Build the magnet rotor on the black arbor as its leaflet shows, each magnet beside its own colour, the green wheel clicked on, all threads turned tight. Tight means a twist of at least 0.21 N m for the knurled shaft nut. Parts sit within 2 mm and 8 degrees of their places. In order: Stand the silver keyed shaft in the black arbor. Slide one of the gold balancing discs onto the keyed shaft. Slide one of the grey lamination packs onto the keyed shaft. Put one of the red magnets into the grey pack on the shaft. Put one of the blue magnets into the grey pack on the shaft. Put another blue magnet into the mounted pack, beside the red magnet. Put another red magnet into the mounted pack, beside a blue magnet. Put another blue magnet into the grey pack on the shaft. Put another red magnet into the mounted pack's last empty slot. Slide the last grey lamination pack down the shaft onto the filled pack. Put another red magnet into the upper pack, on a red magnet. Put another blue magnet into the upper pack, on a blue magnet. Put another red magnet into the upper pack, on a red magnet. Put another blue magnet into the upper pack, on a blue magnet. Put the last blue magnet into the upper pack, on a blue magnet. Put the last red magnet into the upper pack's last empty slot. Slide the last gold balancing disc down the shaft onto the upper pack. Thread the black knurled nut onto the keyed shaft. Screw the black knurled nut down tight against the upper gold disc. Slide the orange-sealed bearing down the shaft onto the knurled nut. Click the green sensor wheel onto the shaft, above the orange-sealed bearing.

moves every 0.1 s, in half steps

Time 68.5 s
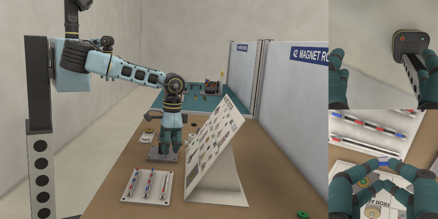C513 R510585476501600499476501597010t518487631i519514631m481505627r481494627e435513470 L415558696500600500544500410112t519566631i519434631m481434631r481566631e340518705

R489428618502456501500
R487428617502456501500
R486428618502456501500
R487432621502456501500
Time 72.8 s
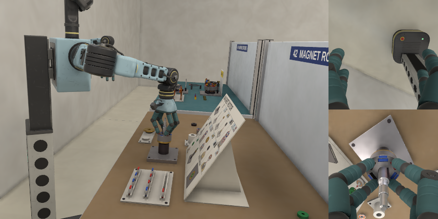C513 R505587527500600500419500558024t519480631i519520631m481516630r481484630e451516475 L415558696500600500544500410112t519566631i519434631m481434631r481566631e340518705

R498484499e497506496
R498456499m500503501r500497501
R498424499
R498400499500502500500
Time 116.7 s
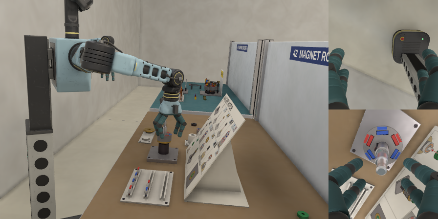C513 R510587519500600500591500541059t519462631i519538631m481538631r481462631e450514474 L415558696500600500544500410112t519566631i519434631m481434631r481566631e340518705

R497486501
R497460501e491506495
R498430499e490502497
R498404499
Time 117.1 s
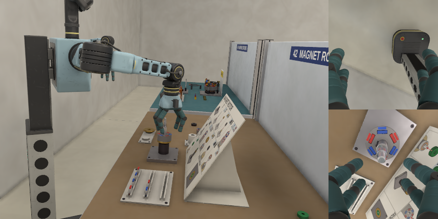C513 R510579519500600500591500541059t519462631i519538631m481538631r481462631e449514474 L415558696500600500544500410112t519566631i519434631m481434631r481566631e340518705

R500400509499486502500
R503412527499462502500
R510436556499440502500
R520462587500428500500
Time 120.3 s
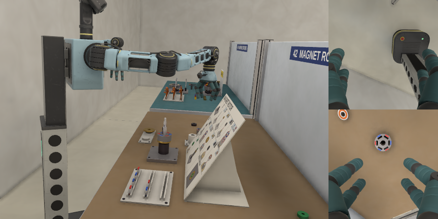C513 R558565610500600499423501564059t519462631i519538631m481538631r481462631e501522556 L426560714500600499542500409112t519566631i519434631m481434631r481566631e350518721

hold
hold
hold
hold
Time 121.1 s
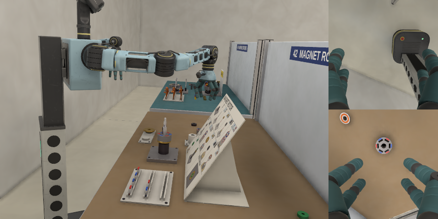C513 R557564608500600500424500564059t519462631i519538631m481538631r481462631e501522556 L425558711500600500542500409112t519566631i519434631m481434631r481566631e350518720

hold
hold
hold
R497520496
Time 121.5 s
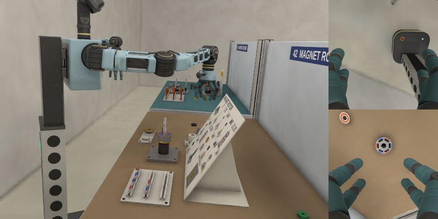C513 R557565608500600500424500564059t519462631i519538631m481538631r481462631e501522556 L425559711500600500542500409112t519566631i519434631m481434631r481566631e350518720

R496544495
R496576495
R497598496
R497612496
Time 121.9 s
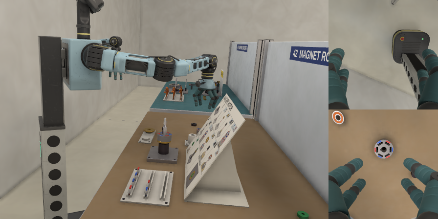C513 R557578608500600500424500564059t519462631i519538631m481538631r481462631e501527555 L425558711500600500542500409112t519566631i519434631m481434631r481566631e350518720

R497614496
R495608497
R496600495
R496582495
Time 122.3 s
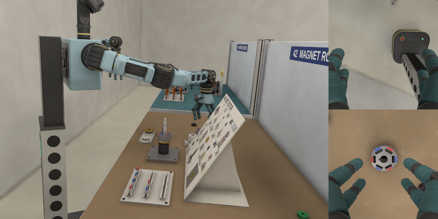C513 R556596607500600499424500564059t519462631i519538631m481538631r481462631e499535556 L425558711500600500542500409112t519566631i519434631m481434631r481566631e350518720

R497564496
R498538499
hold
R497504496500502500500
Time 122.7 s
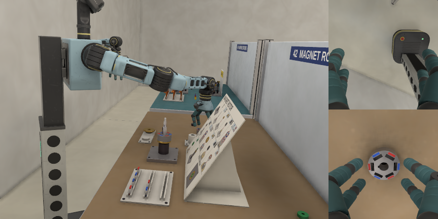C513 R556603608500600500424500564059t519462631i519538631m481538631r481462631e498539558 L425559711500600500542500409112t519566631i519434631m481434631r481566631e350518720

R497500496
hold
hold
R496502498
R495508497
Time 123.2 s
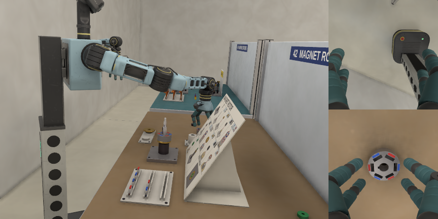C513 R556603607500600500424500565059t519462631i519538631m481538631r481462631e498539558 L425559711500600500542500409112t519566631i519434631m481434631r481566631e350518720

R495510497
R495514497
R496522498
R498530499
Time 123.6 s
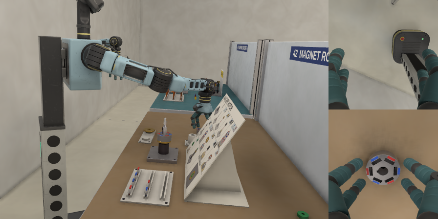C513 R556606607500600500424500565059t519462631i519538631m481538631r481462631e498540558 L425558711500600500542500409112t519566631i519434631m481434631r481566631e350518720

R499528497
R499520497
R497512496
hold
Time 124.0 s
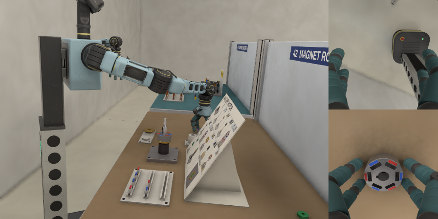C513 R556610607500600500424500565059t519462631i519538631m481538631r481462631e497541559 L425559711500600500542500409112t519566631i519434631m481434631r481566631e350518720

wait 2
R498498499
hold
Rt500512500i500488500m500488500r500512500
hold
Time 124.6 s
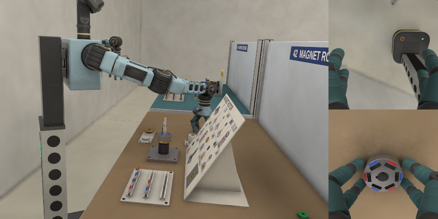C513 R556610607500600500424500565049t519468631i519533631m481533631r481467631e497541559 L425559711500600500542500409112t519566631i519434631m481434631r481566631e350518720

Rt500511500i500488500m500488500r500511500
Rt500504499i500493498m500493498r500507498
Rt500512496i500480494m500480494r500519494
Rt500520493i500469488m500469488r500531488
R497484496503506499500i500469488m500469488
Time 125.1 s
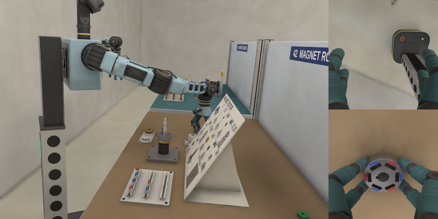C513 R556610607500600500424500565041t520472630i519529631m481529631r481471631e497542559 L425559711500600500542500409112t519566631i519434631m481434631r481566631e350518720

R495458493501518498500t499519494r500530489e509482480
R486434476501538498500i500470489m500470489e509476446
R468420451500558500500
R452418421502574501500
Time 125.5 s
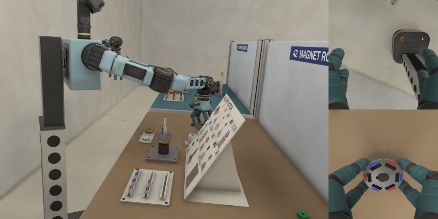C513 R553600603501600500441501581041t519472630i519529631m481529631r481471631e498539551 L425559711500600500542500409112t519566631i519434631m481434631r481566631e350518720

R439424403502584501500
R431432392501586503500
R429436388499586502500
R430438389499586502500
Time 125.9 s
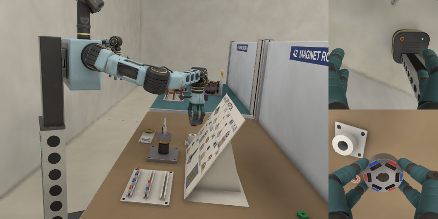C513 R542589585501600500487500599041t519472630i519529631m481529631r481471631e494536528 L425558711500600500542500409112t519566631i519434631m481434631r481566631e350518720

R430438389499588502500
R430438389501588503500
R429438388501588503500
R429438388501586503500
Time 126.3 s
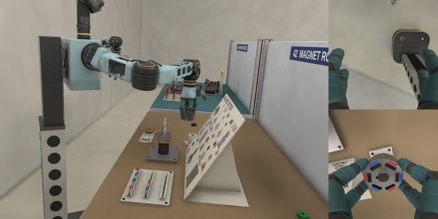C513 R531579567502600500536499593041t519472630i519529631m481529631r481471631e484530509 L425558711500600500542500409112t519566631i519434631m481434631r481566631e350518720

R430438389499586502500
R429440391498586504500
R429440391499588502500
R429440391501588503500
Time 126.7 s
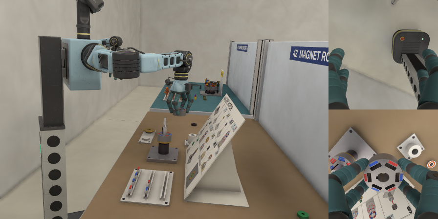C513 R519570549501600500577499564041t519472630i519529631m481529631r481471631e469520494 L425558711500600500542500409112t519566631i519434631m481434631r481566631e350518721

R428440390501588503500e382436449
R432450395501586503500e382448461
R438466405499586502500
R452492426499580502500
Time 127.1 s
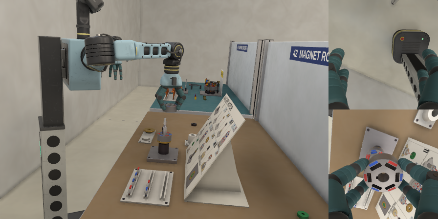C513 R508562532501600500598499520041t519472630i519529631m481529631r481471631e449510487 L425558711500600500542500409112t519566631i519434631m481434631r481566631e350518721

R468518453499572502500
R484528475499552502500
R491522491500530500500
hold
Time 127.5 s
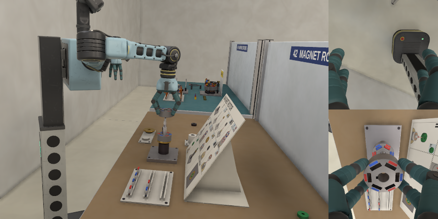C513 R506567528500600500600500491041t519472630i519529631m481529631r481471631e442506486 L425558711500600500542500409112t519566631i519434631m481434631r481566631e350518721

hold
R498496499
hold
R498498499
R498504499
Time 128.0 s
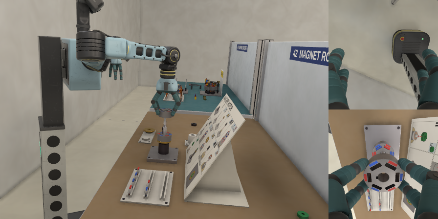C513 R506567527500600500600500490041t519472630i519529631m481529631r481471631e442506486 L425558711500600500542500409112t519566631i519434631m481434631r481566631e350518721

R496514498
R496526500
R496536500
R497542501
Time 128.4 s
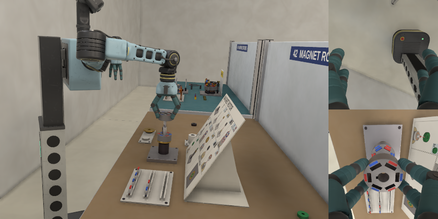C513 R506571527500600500600500490041t519472630i519529631m481529631r481471631e442506486 L425558711500600500542500409112t519566631i519434631m481434631r481566631e350518721

R498542499
R497536501
R497530501
R496534500
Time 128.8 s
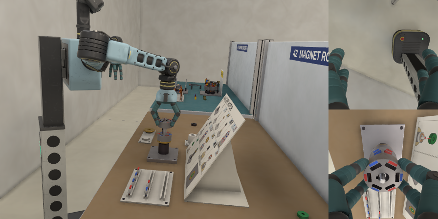C513 R506578527500600500600500490041t519472630i519529631m481529631r481471631e443506486 L425558711500600500542500409112t519566631i519434631m481434631r481566631e350518721

R496540500
R498538499
R498526499
R498512499
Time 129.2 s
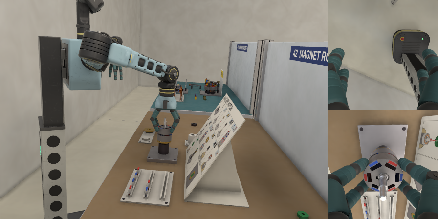C513 R506585527500600500600500490041t519472630i519529631m481529631r481471631e445507487 L425558711500600500542500409112t519566631i519434631m481434631r481566631e350518721

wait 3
R498500499t499514497i501477493m501477493r501523493
Rt500505499i500492498m500492498r500508498
Rt500499500i500501500m500501500r500499500
Rt500497500i500503500m500503500r500497500
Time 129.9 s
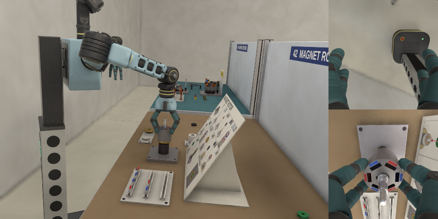C513 R505586527500600500600500490044t519470630i519530631m481530631r481470631e445507487 L425558711500600500542500409112t519566631i519434631m481434631r481566631e350518721

Rt500495500i500505500m500505500r500495500
Rt499493500i500506500m500507500r500493500
Rt499494500i500506500
Rt499497500i500503500m500503500r500497500
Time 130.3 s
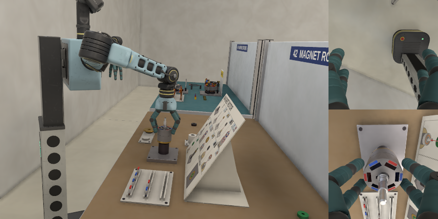C513 R506586527500600500600500490056t519464630i519536631m481536631r481464631e445507487 L425558711500600500542500409112t519566631i519434631m481434631r481566631e350518721

R498496499t500499501
R498484499
R498470499
R497472501
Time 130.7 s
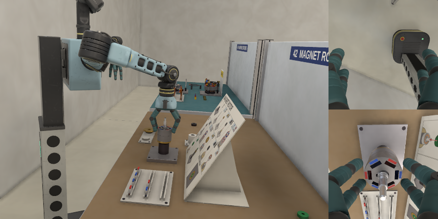C513 R506583527500600500600500490058t519463631i519537631m481537631r481463631e445507486 L425558711500600500542500409112t519566631i519434631m481434631r481566631e350518721

hold
hold
hold
hold
R498472499t500512500i500488500m500488500r500512500e494504499
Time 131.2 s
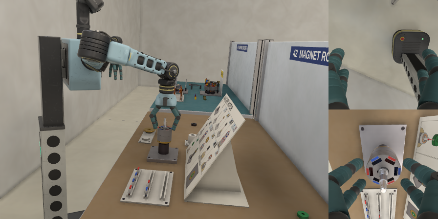C513 R505581527500600500600500490058t519463631i519537631m481537631r481463631e444506486 L425558711500600500542500409112t519566631i519434631m481434631r481566631e350518721

R498444499500498500500e488504498
R498420495500488500500t500512500i500488500m500488500r500512500
R496416486500476500500t500502500i500498500m500498500r500501500
R495436459500458500500t500507498i500490498m500490498r500510498
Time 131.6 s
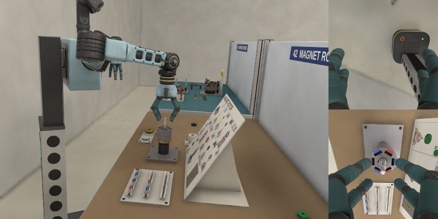C513 R505571527501600500600499496034t519475631i519526631m481525631r481475631e441506486 L425558711500600500542500409112t519566631i519434631m481434631r481566631e351519721

R492464427499446502500t500505500i500496500m500495500r500505500
R489498399499436502500i500496500
R487522381499434502500t500503499i500494499m500494499r500505499
R485540373500432500500t500512496i500482494m500482494r500518494
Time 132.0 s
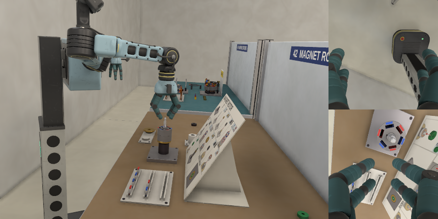C513 R504568512500600500596500530024t519480631i519520630m481520631r481480631e433504486 L425558711500600500542500409112t519566631i519434631m481434631r481566631e351519721

R486550372498432499500t500499500i500500501m500500501r500500501e462504500
R487558372498432499500t500497502m500505502r500496502e471512498
R486562374498432499500t500494502
R486562374498432499500m500505501
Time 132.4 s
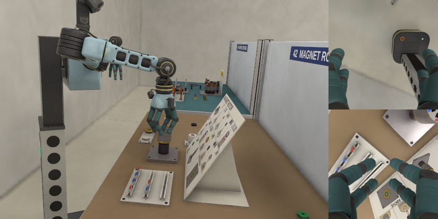C513 R502577491500600501577499564021t519481631i519518631m481518631r481482631e428506486 L425558711500600500542500409112t519566631i519434631m481434631r481566631e350518721

R485562376497432501500
R485562376497432501500
R486564379498432499500
R488570389496432498500
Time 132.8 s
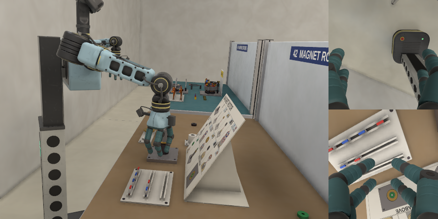C513 R500588470500600501546499589024t519480631i519520631m481520631r481481631e429509485 L425558711500600500542500409112t519566631i519434631m481434631r481566631e350518721

R491576404496434498500
R492574434496444498500
R495566463496458500500
R499542486496476500500
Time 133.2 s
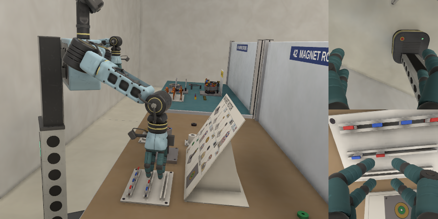C513 R499600457500600501514499599024t519480631i519520631m481520631r481481631e435514484 L425558711500600500542500409112t519566631i519434631m481434631r481566631e350518721

R499520497
R499506502498496499500
R499500502
hold
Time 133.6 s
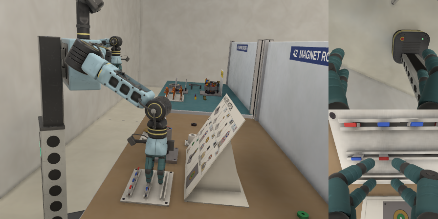C513 R499603457500600500509500600024t519480631i519520631m481520631r481481631e436514484 L425558711500600500542500409112t519566631i519434631m481434631r481566631e350518721

hold
R497502501
R497506501
R497508501
R499510502
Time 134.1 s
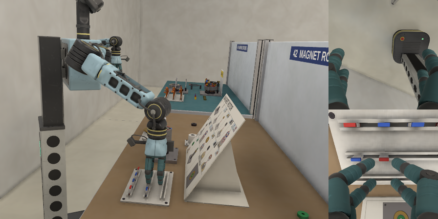C513 R499604457500600500509500600024t519480631i519520631m481520631r481481631e436515484 L425558711500600500542500409112t519566631i519434631m481434631r481566631e350518721

R499516502
R497520501
R497516501
R497508501
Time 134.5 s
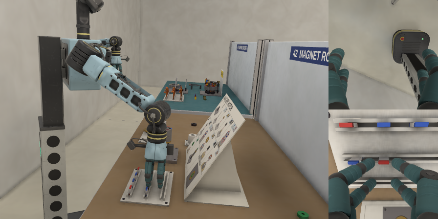C513 R499607457500600500509500600024t519480631i519520631m481520631r481481631e437515484 L425558711500600500542500409112t519566631i519434631m481434631r481566631e350518721

hold
hold
Rt500505500i500494500m500495500r500505500
hold
Ri500494500m500495500r500505500
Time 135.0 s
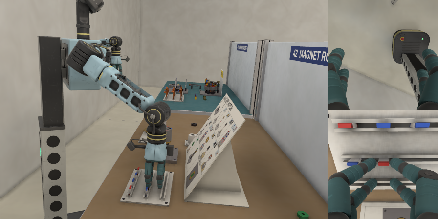C513 R499607457500600500509500600017t519484631i519517631m481517631r481483631e437515484 L425558711500600500542500409112t519566631i519434631m481434631r481566631e350518721

Rt500505500i500494500m500495500r500506500
Rt500502500i500496499m500497499r500504499
Rt500507497i500488494m500489495r500511495
Rt500512494i500480490m500482491r500517491
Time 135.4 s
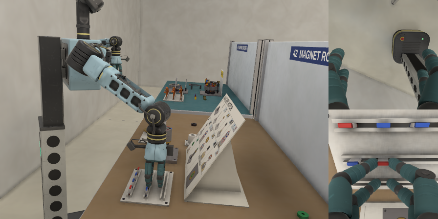C513 R499607457500600500509500600012t519486631i519514631m481512630r481490630e437515484 L425558711500600500542500409112t519566631i519434631m481434631r481566631e350518721

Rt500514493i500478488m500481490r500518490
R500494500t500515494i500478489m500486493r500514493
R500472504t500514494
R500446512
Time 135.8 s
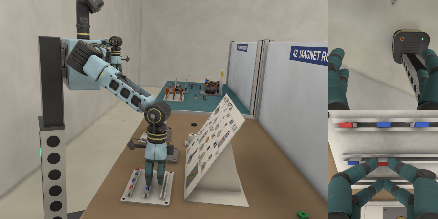C513 R499606457500600500509500600010t519487630i519513631m481506627r481495628e437515484 L425558711500600500542500409112t519566631i519434631m481434631r481566631e350518721

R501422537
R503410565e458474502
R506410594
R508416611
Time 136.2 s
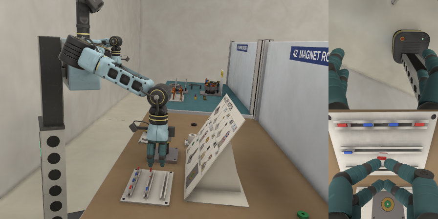C513 R500592466501600499509501600000t519493628i519504627m481506628r481495628e430511485 L425558711500600500542500409112t519566631i519434631m481434631r481566631e351518721

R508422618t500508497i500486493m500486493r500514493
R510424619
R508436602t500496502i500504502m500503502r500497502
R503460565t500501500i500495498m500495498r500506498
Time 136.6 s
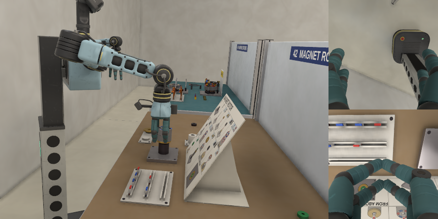C513 R502579485501600499509501600000t519492628i519505628m481506628r481495628e427507486 L425558711500600500542500409112t519566631i519434631m481434631r481566631e350518721

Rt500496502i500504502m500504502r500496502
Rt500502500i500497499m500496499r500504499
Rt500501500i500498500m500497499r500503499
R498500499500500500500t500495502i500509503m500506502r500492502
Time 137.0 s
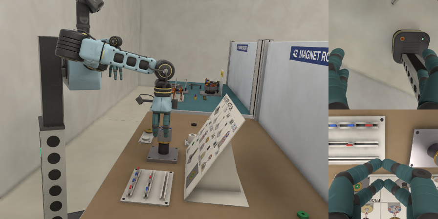C513 R502577489500600500509500600000t519491630i519505629m481507629r481494629e427506486 L425558711500600500542500409112t519566631i519434631m481434631r481566631e350518721

R498508487t500489502i500515503m500513502r500486502
R496520470i500514502
R494536449
R493550428
